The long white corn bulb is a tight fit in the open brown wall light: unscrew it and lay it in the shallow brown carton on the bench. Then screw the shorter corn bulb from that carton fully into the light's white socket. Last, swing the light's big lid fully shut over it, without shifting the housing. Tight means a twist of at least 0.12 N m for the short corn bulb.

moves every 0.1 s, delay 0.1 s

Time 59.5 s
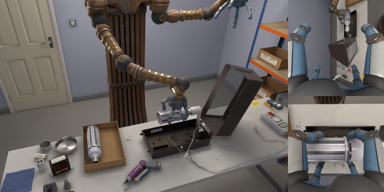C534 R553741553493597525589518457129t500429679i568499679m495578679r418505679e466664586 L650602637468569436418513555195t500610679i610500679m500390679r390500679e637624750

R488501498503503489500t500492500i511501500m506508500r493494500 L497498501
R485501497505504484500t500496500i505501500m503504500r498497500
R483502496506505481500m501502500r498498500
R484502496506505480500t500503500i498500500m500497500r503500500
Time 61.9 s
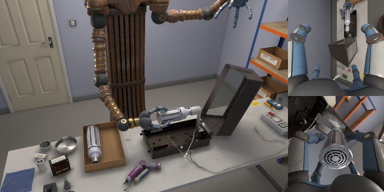C534 R536744547595500532496401512100t500441679i559500679m500560679r440500679e422712613 L650602636468569436418513555195t500610679i610500679m500390679r390500679e637624750

R498498501457500486500m500499500
R499499502461500487500
R499500502471500491500
R499500501482500494500
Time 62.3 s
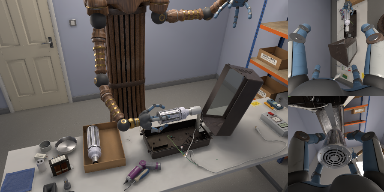C534 R536744547595501532479425563099t500441679i559500679m500560679r440500679e423713613 L649602637468569436418513555195t500610679i610500679m500390679r390500679e637624750

R498499500492500497500
hold
hold
hold
hold
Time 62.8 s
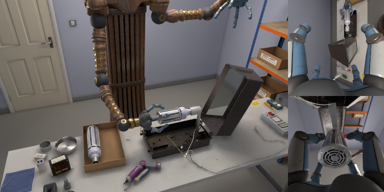C534 R536744547595501532478430568099t500441679i559500679m500560679r440500679e423713613 L650602637468569436418513555195t500610679i610500679m500390679r390500679e637624750

hold
R499498501
hold
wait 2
R498499501484500494500t500502500i497500500m500497500r503500500
